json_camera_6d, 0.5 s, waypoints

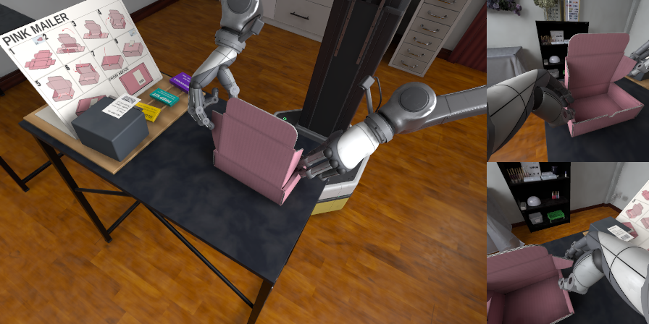R -50 -96 651, 24 89 38, -94 31 -14, 37, tips 14 25 134, 25 76 135, 7 80 136, -11 43 71. L 135 0 652, -61 31 73, 52 -54 66, 12, tips 17 -40 132, 25 -68 136, 7 -68 135, -11 -44 70. Base. Camera 1308, 7 -63 -78
{"right": {"position": [-0.050, -0.096, 0.651], "rotation": [0.240, 0.326, -0.914, -0.940, 0.312, -0.135], "gripper": 0.037, "thumb": [0.014, 0.025, 0.134], "index": [0.025, 0.076, 0.135], "middle": [0.007, 0.080, 0.136], "ring": [-0.011, 0.043, 0.071]}, "left": {"position": [0.135, 0.000, 0.652], "rotation": [-0.597, -0.786, -0.163, 0.523, -0.535, 0.664], "gripper": 0.012, "thumb": [0.017, -0.040, 0.132], "index": [0.025, -0.068, 0.136], "middle": [0.007, -0.068, 0.135], "ring": [-0.011, -0.044, 0.070]}, "base": [0.000, 0.000, 0.000]}

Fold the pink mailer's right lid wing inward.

{"right": {"position": [-0.004, -0.084, 0.649], "rotation": [0.015, 0.302, -0.953, -0.991, 0.133, 0.026], "gripper": 0.035, "thumb": [0.015, 0.025, 0.134], "index": [0.025, 0.076, 0.135], "middle": [0.006, 0.075, 0.135], "ring": [-0.011, 0.044, 0.072]}, "left": {"position": [0.134, 0.007, 0.658], "rotation": [-0.601, -0.783, -0.161, 0.520, -0.536, 0.665], "gripper": 0.019, "thumb": [0.016, -0.033, 0.134], "index": [0.025, -0.068, 0.136], "middle": [0.007, -0.068, 0.135], "ring": [-0.011, -0.044, 0.069]}, "base": [0.000, 0.000, 0.000]}
